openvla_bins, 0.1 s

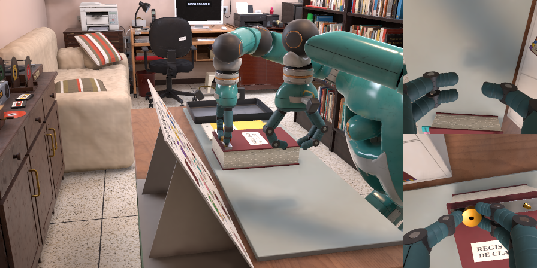R 65 7 1132, 0 94 35, -8 -35 93, 16, tips 0 -17 145, 12 15 145, -12 17 146. L 198 31 915, 1 94 34, -98 8 -17, 27, tips 0 23 129, 12 -21 130, -12 -21 130. Base. Camera 488, 0 -94 -34

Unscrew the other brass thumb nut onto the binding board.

128 128 128 128 101 118 1 128 128 128 128 128 128 128 128 128 128 128 128 128 128 128 56 128 128 128 128 128 128 128 128 128 128 128 128
